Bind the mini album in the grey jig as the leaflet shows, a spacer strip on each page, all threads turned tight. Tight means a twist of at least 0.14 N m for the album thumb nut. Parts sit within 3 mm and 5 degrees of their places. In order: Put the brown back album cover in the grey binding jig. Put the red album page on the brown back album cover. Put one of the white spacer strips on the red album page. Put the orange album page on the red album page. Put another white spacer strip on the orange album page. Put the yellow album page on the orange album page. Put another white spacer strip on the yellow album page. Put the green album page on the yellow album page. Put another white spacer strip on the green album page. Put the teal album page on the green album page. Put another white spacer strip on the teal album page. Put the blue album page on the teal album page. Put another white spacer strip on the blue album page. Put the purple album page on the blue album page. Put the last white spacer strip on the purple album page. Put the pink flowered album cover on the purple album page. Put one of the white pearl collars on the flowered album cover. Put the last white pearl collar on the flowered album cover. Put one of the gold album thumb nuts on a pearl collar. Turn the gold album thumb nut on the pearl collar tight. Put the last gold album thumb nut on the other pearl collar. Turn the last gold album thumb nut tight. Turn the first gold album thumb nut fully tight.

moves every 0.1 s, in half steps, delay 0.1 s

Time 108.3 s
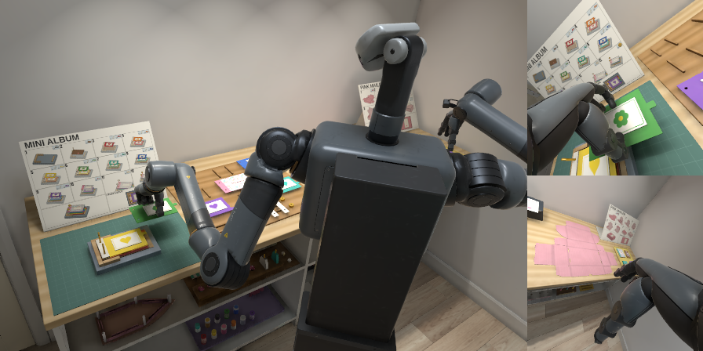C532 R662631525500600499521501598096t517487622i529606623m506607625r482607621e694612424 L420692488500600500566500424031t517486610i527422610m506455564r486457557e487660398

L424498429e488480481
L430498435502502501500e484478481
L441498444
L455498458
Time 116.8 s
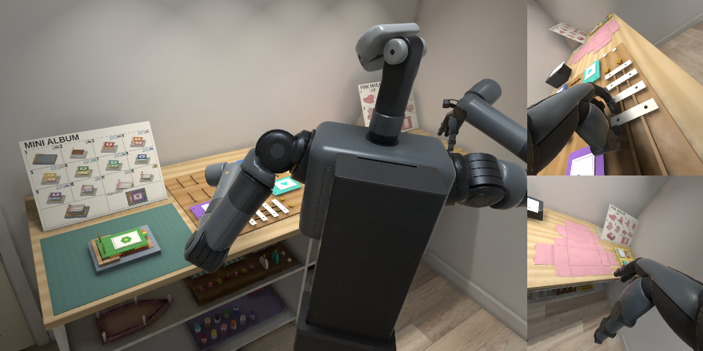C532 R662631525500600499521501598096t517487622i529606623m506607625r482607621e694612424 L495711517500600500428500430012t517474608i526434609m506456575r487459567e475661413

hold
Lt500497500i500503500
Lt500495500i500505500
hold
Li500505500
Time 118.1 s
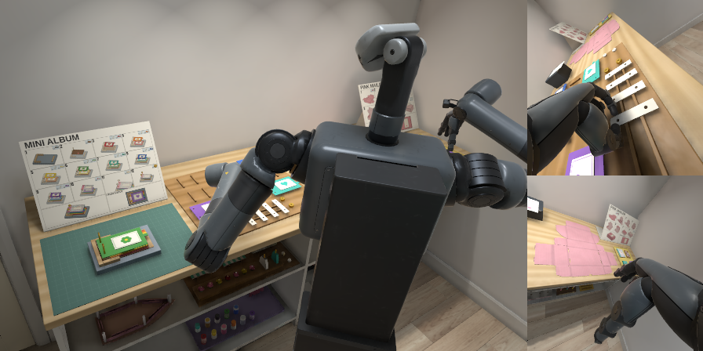C532 R662631525500600499521501598096t517487622i529606623m506607625r482607621e694612424 L495711516500600500428500430006t517471607i525440609m506456571r487459563e475661413

Lm500500497r500500497
L500498500m500500497r500500497
L498488499
L493476496m500500497r500499497
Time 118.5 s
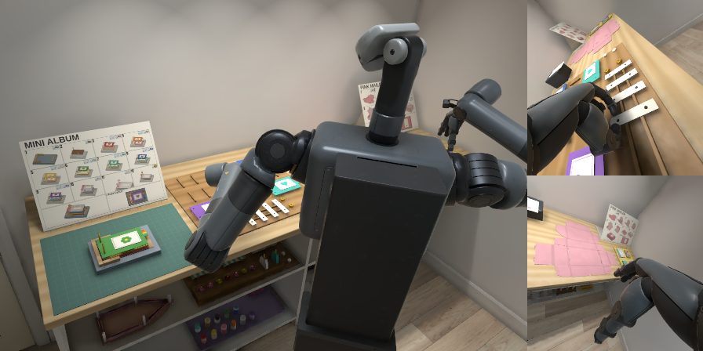C532 R662631525500600499521501598096t517487622i529606623m506607625r482607621e694612424 L495711516500600500428500430006t517470608i525440609m506456567r487459559e475661413

L480462490
L466450483
L448438474m500499498r500499499
L433434468
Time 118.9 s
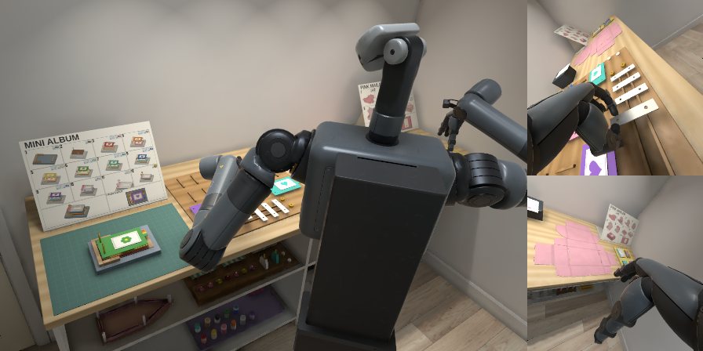C532 R662631525500600499521501598096t517487622i529606623m506607625r482607621e694612424 L490702514500600500428500430006t517470608i525440609m506456565r487458557e472659411

L421448460500502500500
L412466457
L404482454e498480473
L404492454
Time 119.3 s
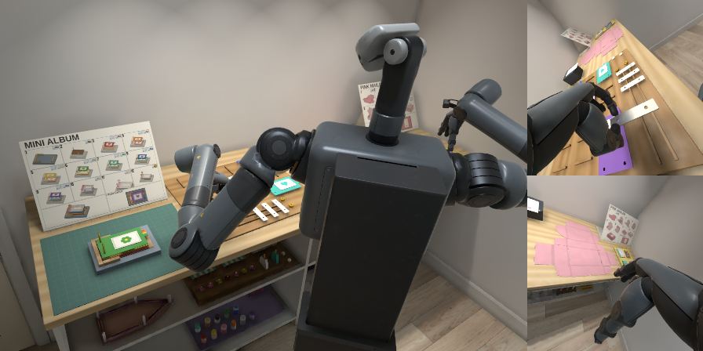C532 R662631525500600499521501598096t517487622i529606623m506607625r482607621e694612424 L471692505500600500428500431006t517470608i525440609m506455563r486457556e469652404

L404498454
L401500455
L402500453
L404500454
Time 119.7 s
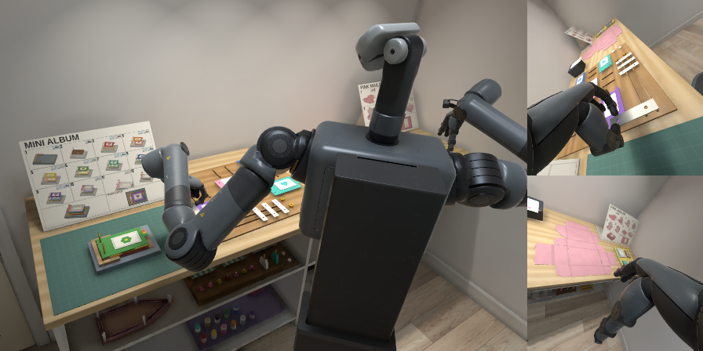C532 R662631525500600499521501598096t517487622i529606623m506607625r482607621e694612424 L450692494501600500428500431006t517470608i525440609m506455563r486457556e468648400

L404498454
L404498454502502501500
L404498454
L403500456
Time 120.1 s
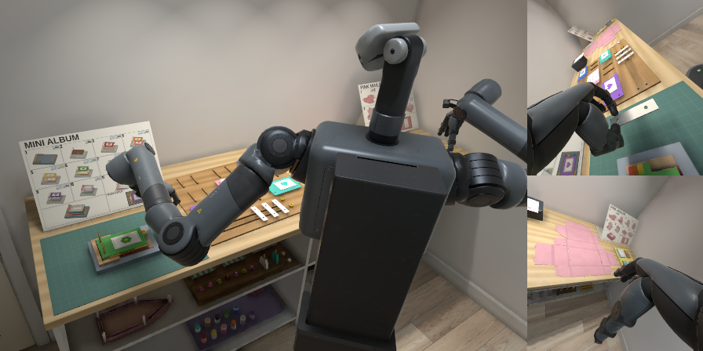C532 R662631525500600499521501598096t517487622i529606623m506607625r482607621e694612424 L429692484501600501428501431006t517470608i525440609m506455563r486457556e464644400

L401500455
L403498456
L404498454
L407500456
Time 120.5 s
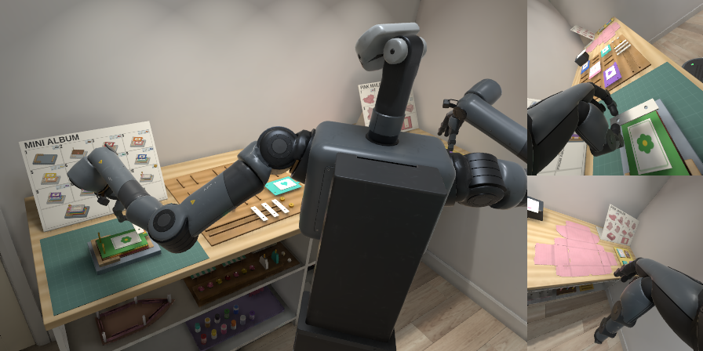C532 R661631525500600499521501598096t517487622i529606623m506607625r482607621e694612424 L407692473501600501427501431006t517470608i525440609m506455563r486457556e458640405

L419500464
L434500470
L451500477499500502500
L467500484
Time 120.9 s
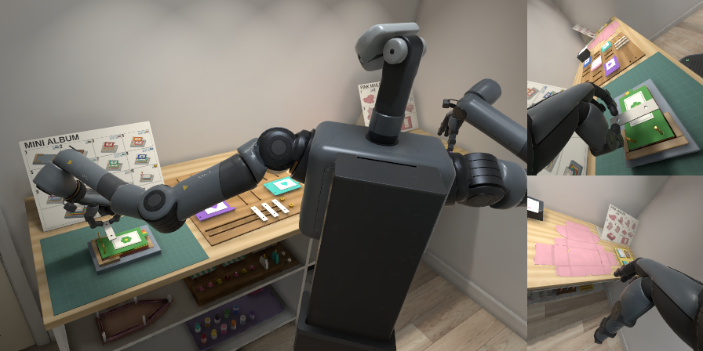C532 R661631525500600499521501598096t517487622i529606623m506607625r482607621e694612424 L391692465501600500428501431006t517470608i525440609m506455563r486457556e450634415

L484500492
hold
hold
hold
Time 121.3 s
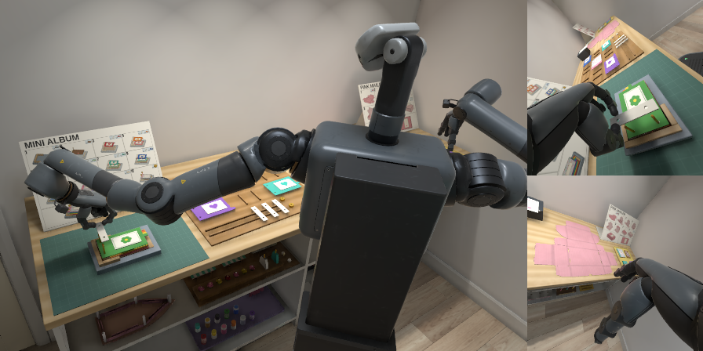C532 R662631525500600499521501598096t517487622i529606623m506607625r482607621e694612424 L387692463500600500427500431006t517470608i525440609m506455563r486457556e448632419

L498506499500502500500
L497512498
L493518496498502499500
L493522496498502499500
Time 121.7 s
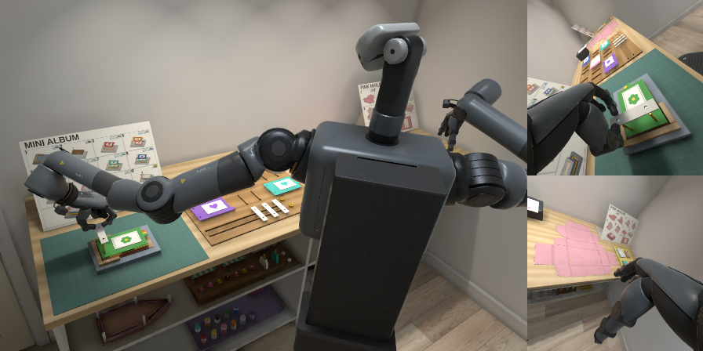C532 R662631525500600499521501598096t517487622i529606623m506607625r482607621e694612424 L387694463501600499427500432006t517470608i525440609m506455563r486457556e447632421

L497516498
L498508499
L499504502
L501504503
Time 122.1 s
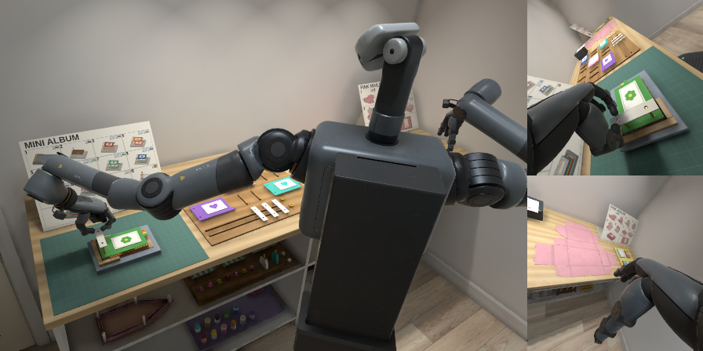C532 R661631525500600499521501598096t517487622i529606623m506607625r482607621e694612424 L386697462501600499426500433006t517470608i525440609m506455563r486457556e447632424

hold
L500502500
L499502497
hold
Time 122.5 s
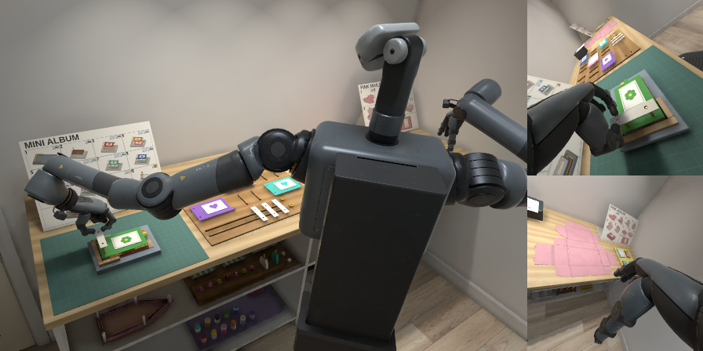C532 R662631525500600499521501598096t517487622i529606623m506607625r482607621e694612424 L386697463501600499426500433006t517470608i525440609m506455563r486457556e447632424

L501500498
L503502499
L502506501
L500508500
hold
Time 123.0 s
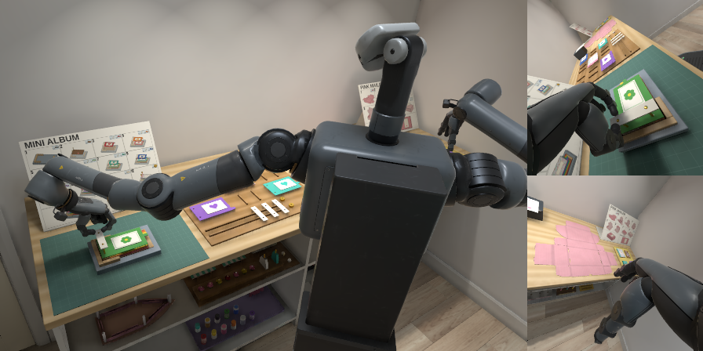C532 R662631525500600499521501598096t517487622i529606623m506607625r482607621e694612424 L386698462501600499426500433006t517470608i525440609m506455563r486457556e447632424

hold
hold
L500510500
L500520500
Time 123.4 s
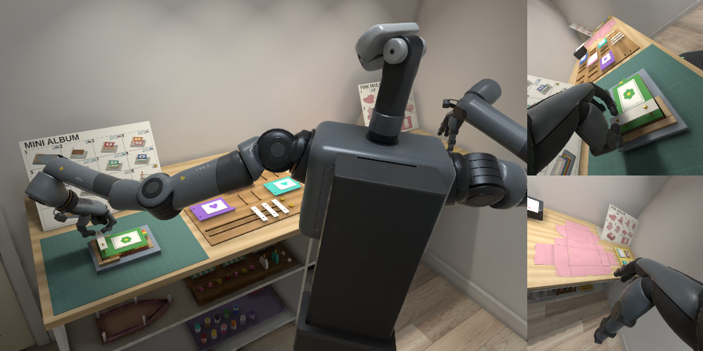C532 R661631525500600499521501598096t517487622i529606623m506607625r482607621e694612424 L386699462501600499426500433006t517470608i525440609m506455563r486457556e447632424

L499528502
L500534500
L499526502
L498514499t501495498
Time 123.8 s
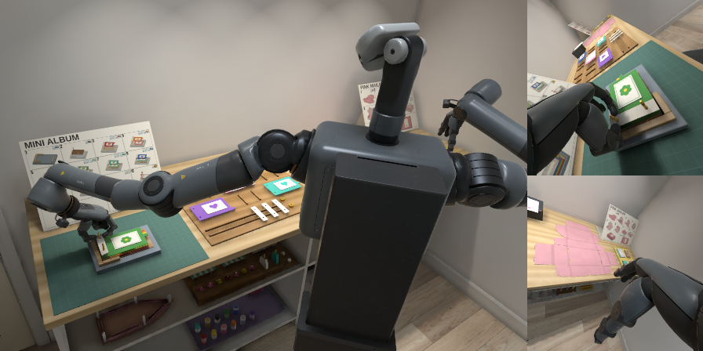C532 R662631525500600499521501598096t517487622i529606623m506607625r482607621e694612424 L386704463501600499426500433006t517470608i525441608m506455563r486457556e447633428

L500506500t500498499i500502499
Lt500501500i500499500
Li500498500
Lt500502500i500497500
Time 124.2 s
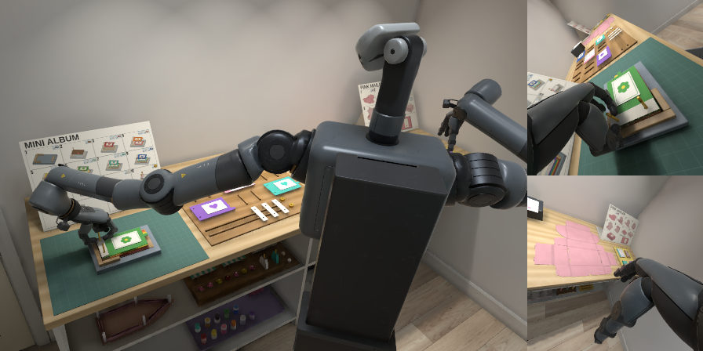C532 R662631525500600499521501598096t517487622i529606623m506607625r482607621e694612424 L386706463501600499426500433007t517471608i525441608m506455563r486457556e447633430

Lt500504500i500494500m500501503r500501502
Lt500502500m500501507r500502506
Lm500502507r500503507
Lm500500507r500501506
